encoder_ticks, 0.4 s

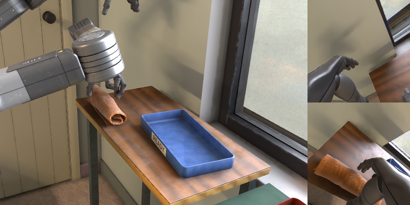R joints 118 15 -97 101 -99 82 -95, 478 28 70, -19 -1 -98, 98 4 -19, 83, tips 15 -2 125, 24 96 126, 6 97 125, -10 40 66, -22 39 60. L joints 128 22 -74 76 -105 103 -124, 569 107 326, 2 0 -100, -99 -13 -2, 96, tips 15 12 123, 21 -106 124, 4 -106 125, -13 -107 122, -28 -104 102. Torso joints 183. Camera 139 -1012 534, 41 81 -41, 90 -43 4
3389,2218,949,3198,924,2981,968,83,15,-2,125,24,96,126,6,97,125,-10,40,66,-22,39,60,3504,2300,1209,2911,855,3225,642,96,15,12,123,21,-106,124,4,-106,125,-13,-107,122,-28,-104,102,183

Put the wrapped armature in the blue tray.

3337,2210,934,3156,943,2965,933,79,15,2,124,24,92,125,6,93,125,-10,41,66,-21,39,60,3505,2300,1210,2913,856,3225,643,96,15,12,123,21,-106,124,4,-106,125,-13,-107,122,-28,-104,102,183
